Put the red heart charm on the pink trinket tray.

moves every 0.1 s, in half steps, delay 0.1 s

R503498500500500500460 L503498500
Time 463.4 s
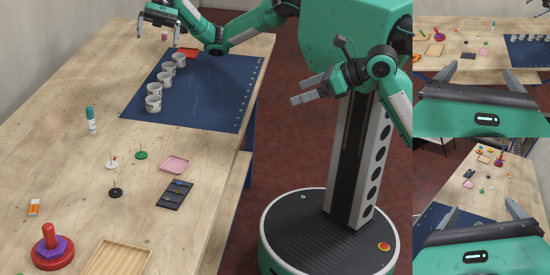C533 R460678666493551414405470490110e514717754 L556663552417551524535513593110e656710524

R497492492499506499460
R490484479500514497460
R482476464498524496464
R475470451498532493500
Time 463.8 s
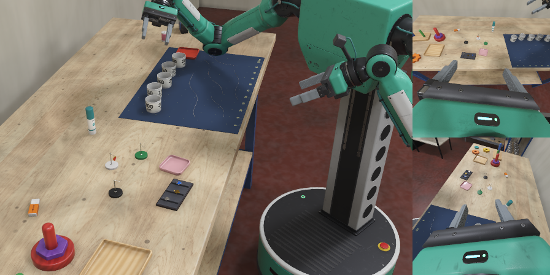C533 R458676661486551415404472500044e511715753 L556663552417551524535513593110e655709524

R472470443497534492500
R472474440496536493500
R474480437496538493500e460476464
R476484435498538493500e456480453
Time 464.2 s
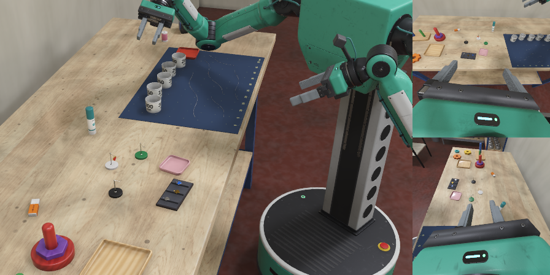C533 R452671650469551419405478522040e505709751 L556663552417551524535513593110e655709524

R476488435498536493500
R479494435497536492500
R482500435497536492500
R484504435496536493500
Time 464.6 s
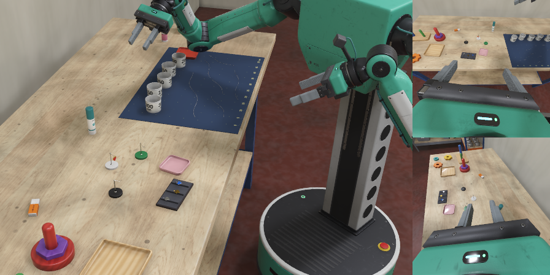C533 R446670636452552430413484547040e496706739 L556663552417551524535513593110e655709524

R486510437497538494500
R487516438498538493500
R489518439497536492500
R492522439497536492500
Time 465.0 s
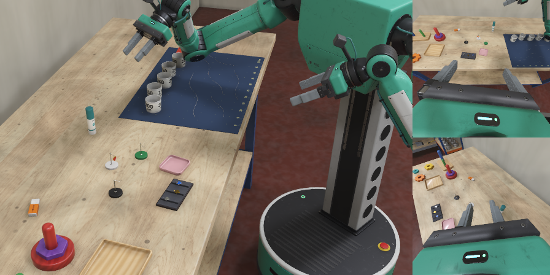C533 R443673622438555444428489569040e491707721 L556663552417551524535513593110e655709524

R493526441497536492500e492502415
R493530444498536493500e487484435
R494532445498536493500e483470445
R496534449498536493500e483466448
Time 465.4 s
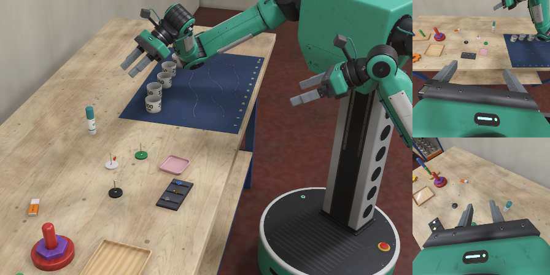C533 R440680608427558464452495588040e488705701 L556663552417551524535513593110e656709524

R499540449497536492500e483462448
R497544451497534492500e480452451
R497544453497534492500e483450448
R499544458497536492500e492458439
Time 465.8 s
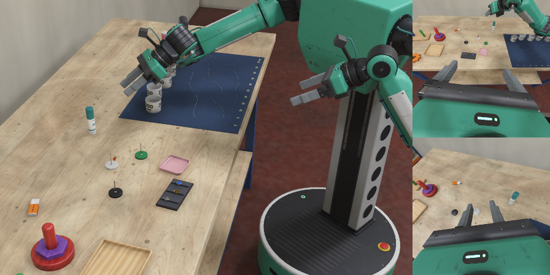C533 R439688598424562480473498596040e485698693 L556663552417551524535513593110e656709524

R502546458497536492500e500468431
R502550458497536492500e505472428
R502552460498534490500e508472428
R503554462498534490500e511468428
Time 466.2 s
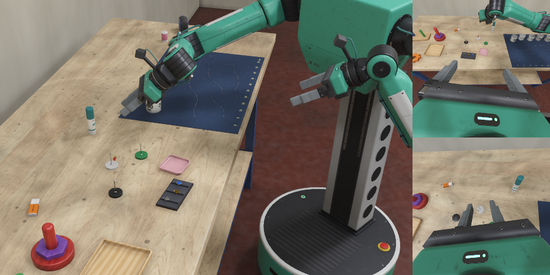C533 R439701588426567502503500600040e485689676 L556663552417551524535513593110e656709524

R502556466497536492500e514468428
R501556467497536492500e520472427
R498560470497536492500e525474427
R497562475497534492500e529476426
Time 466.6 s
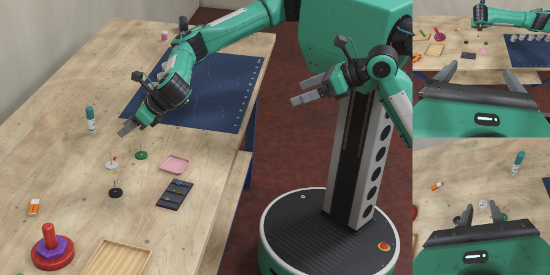C533 R439712581432571519527501596040e487684665 L556663552417551524535513593110e656709524

R494556483497532492500e532482431
R493548493497528494500e530486443
R492534500497520494500e522486460
R492524506498514496500e516488471
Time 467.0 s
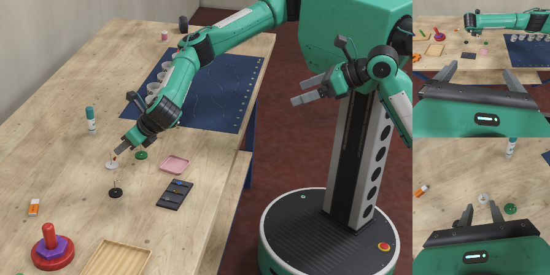C533 R438724577441574532548500588040e493679651 L556663552417551524535513593110e656709524

R495512509499508499500
R499504504
hold
hold
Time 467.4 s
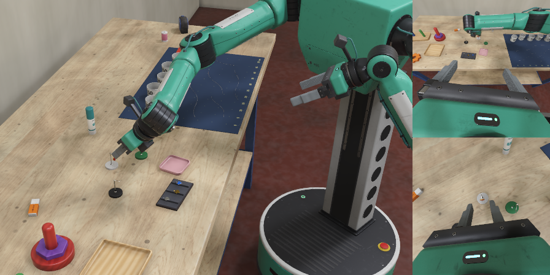C533 R437726578444575534552500585040e495678648 L556663552417551524535513593110e656709524

hold
hold
hold
R502496507
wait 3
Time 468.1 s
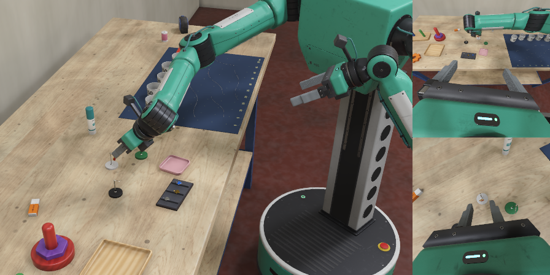C533 R437726578444575535552500585040e494678649 L556663552417551524535513593110e656709524

R489514512499500499486e500498494
R478530520499502499500e500498500
R475534523
R481528517
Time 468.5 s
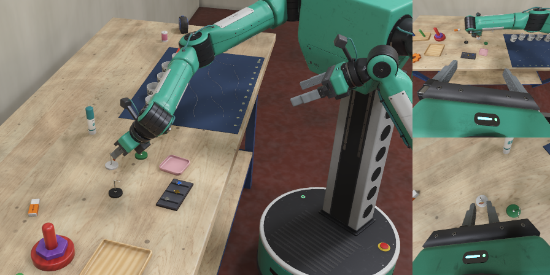C533 R434730581444576535553500585026e494678650 L556663552417551524535513593110e656709524

R485520513
R490510510
R496504507
hold
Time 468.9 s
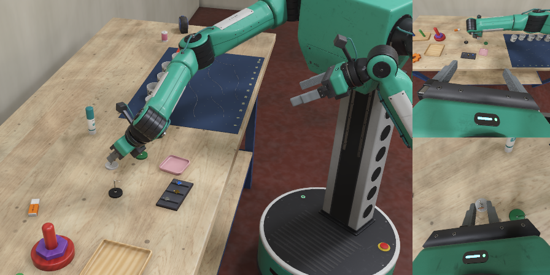C533 R431735583445576535553500585026e494679651 L556663552417551524535513593110e656709524

hold
hold
R503498503500502500497
hold
R501498501500500500497
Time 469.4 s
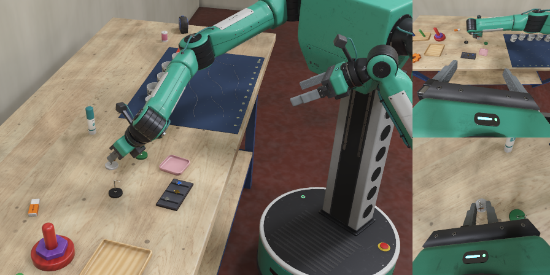C533 R431735583445576535554500584023e494680650 L556663552417551524535513593110e656709524

R500498503
R502498504500500500497
hold
R502498504500500500497
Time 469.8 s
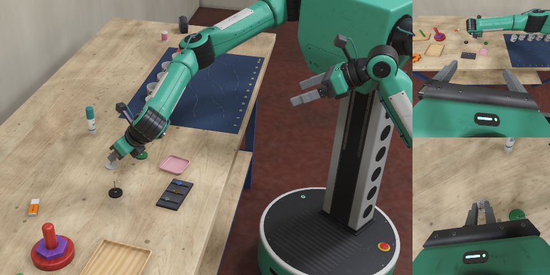C533 R431735583445576535554500584017e494680650 L556663552417551524535513593110e656709524

hold
R501498501500500500497
hold
hold
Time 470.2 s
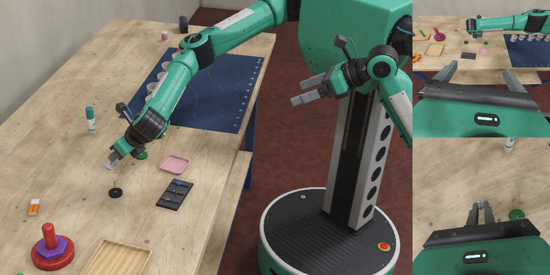C533 R431735583445576535554500584014e494680650 L556663552417551524535513593110e656709524

R504494501
R506492500
R508492500
R510492498
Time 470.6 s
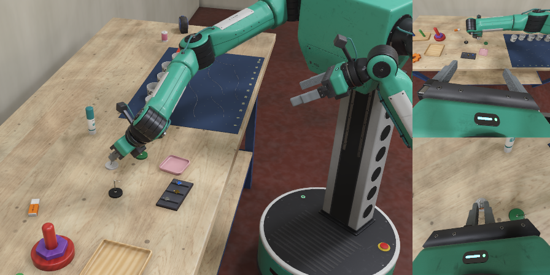C533 R431734582445576535554500584014e494679650 L556663552417551524535513593110e656709524

R510490498
R513484495
R515476493
R515466493
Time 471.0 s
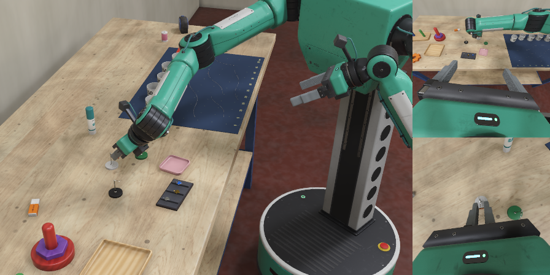C533 R433732581445576535554500584014e494679650 L556663552417551524535513593110e656709524

R513458495e498470493
R508466500e498472496
R504480501e501482493
hold
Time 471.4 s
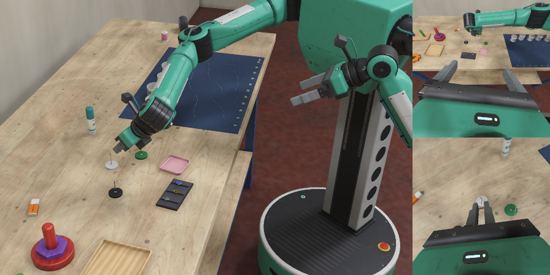C533 R436725580445576535554500584014e493673650 L556663552417551524535513593110e656709524

R500498503
hold
R514496505
R536492509499498499500
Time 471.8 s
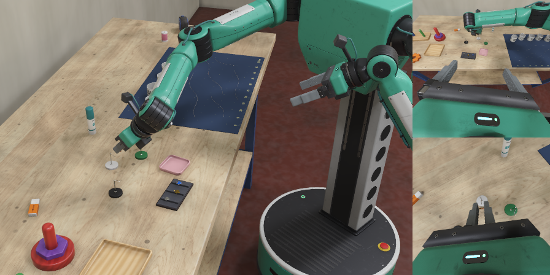C533 R436725580445576535554500584014e493673650 L556663552417551524535513593110e656709524

R553490512498490496500
R561490511498478490500
R565492510498472487500
R567498508497470486500
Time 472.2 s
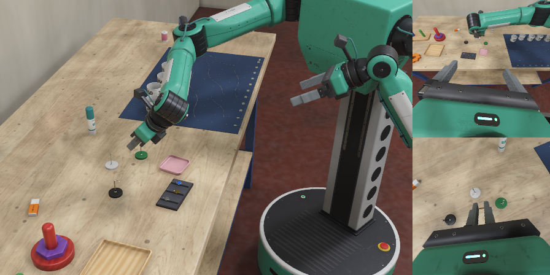C533 R447723581445578528544499590014e488673657 L556663552417551524535513593110e656710524

R570502508497468486500
R570506508497468486500
R567512508498468484500
R567520508498468484500
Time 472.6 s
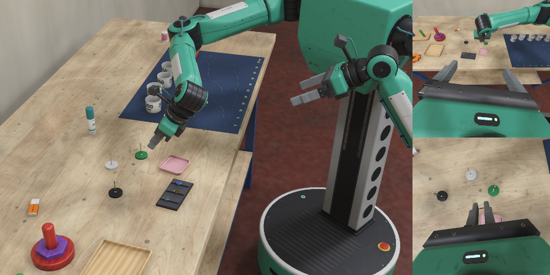C533 R461724582447584514522498598014e484674667 L556663552417551524535513593110e656710524

R562530507497468486500
R552542506497470486500
R540546505497472486500
R524542501497476489500
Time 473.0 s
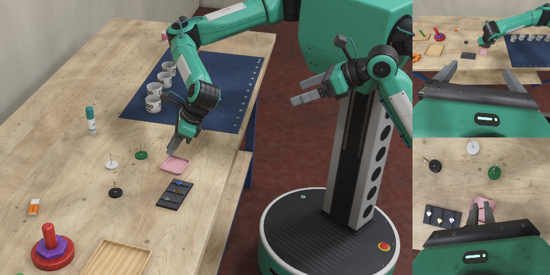C533 R473731583455589501499499600014e483678674 L556663552417551524535513593110e655710524

R513536501497482492500
R507528501500490494500
R503522503500494497500
R501514501
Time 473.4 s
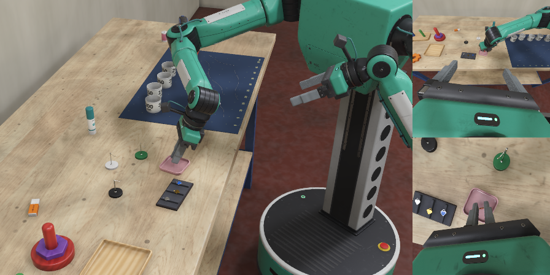C533 R475739583460591495487500599014e483683678 L556663552417551524535513593110e655710524

R500508503
hold
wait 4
R503498500
hold
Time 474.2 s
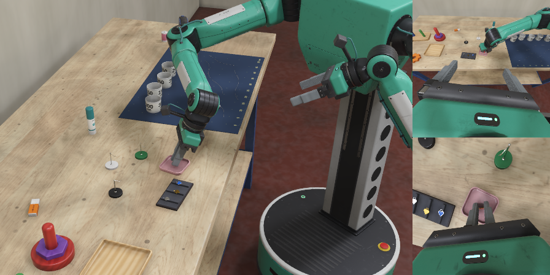C533 R475740583460591494487500599014e483683678 L556663552417551524535513593110e655710524

hold
hold
R500498503500500500514
hold
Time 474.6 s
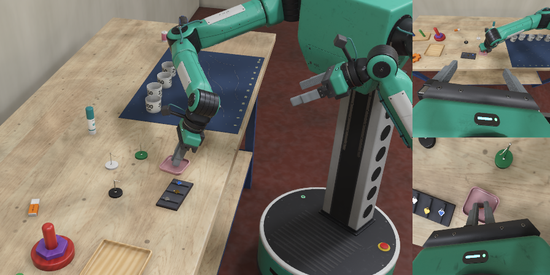C533 R476740583460591494487500599016e483683678 L556663552417551524535513593110e655710524

hold
hold
R501490501
R503474503
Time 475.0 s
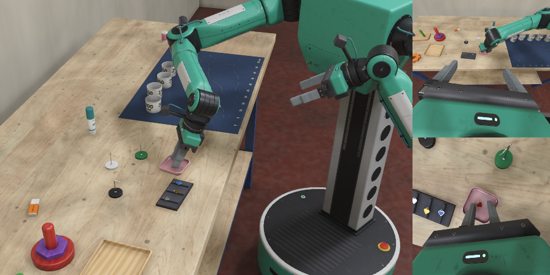C533 R476740583460591494487500599028e483683678 L556663552417551524535513593110e655710524

R510448504499500507500
R521422504498500514500
R536408506498500520500
R548408507496500521500
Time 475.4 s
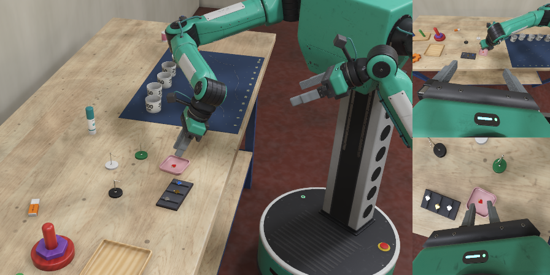C533 R480725583452587493486500599028e481677677 L556663552417551524535513593110e655710524

R550422509498500520500
R543440507499502516500e500466480
R530464506499502510500e500466483
R513484504
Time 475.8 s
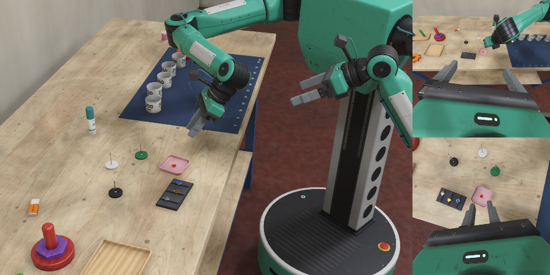C533 R488713585443581492487501599028e481672674 L556663552417551524535513593110e656709524

R503496503
hold
hold
hold
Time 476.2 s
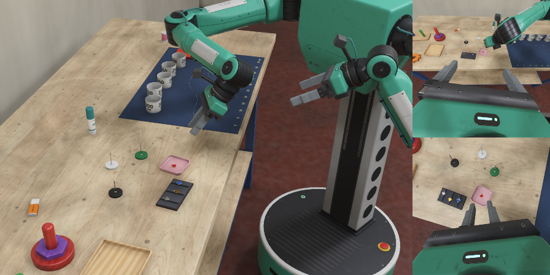C533 R489712585442581492487501599028e481669673 L556663552417551524535513593110e656710524

hold
hold
hold
hold
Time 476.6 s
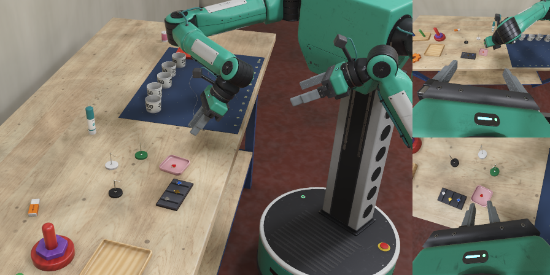C533 R489712585442581492487501599028e481669673 L556663552417551524535513593110e656709524

hold
hold
hold
hold
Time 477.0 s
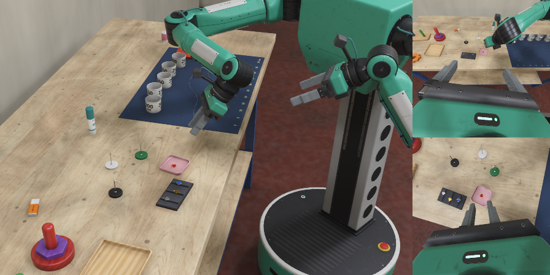C533 R489712585442581492487501599028e481669673 L556663552417551524535513593110e656709524

done
